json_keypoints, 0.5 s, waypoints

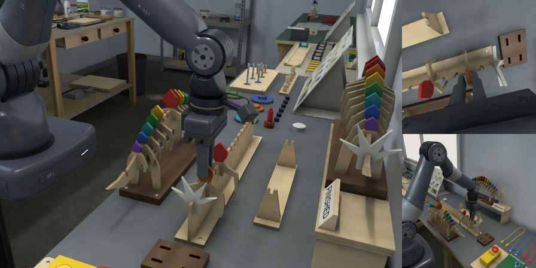R 516 10 125, 0 0 -100, 0 -100 0, 15. Base. Camera 721 -600 491, -30 86 -42, 94 35 4
{"arm": {"points": [515.5, 10.5, 244.6, 515.7, 27.5, 124.5, 515.8, -7.2, 124.6]}, "base": [0.0, 0.0, 0.000]}

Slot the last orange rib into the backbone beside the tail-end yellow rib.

{"arm": {"points": [516.6, 9.7, 249.9, 516.1, 19.4, 129.9, 516.3, -0.6, 129.9]}, "base": [-0.1, 0.0, 0.000]}
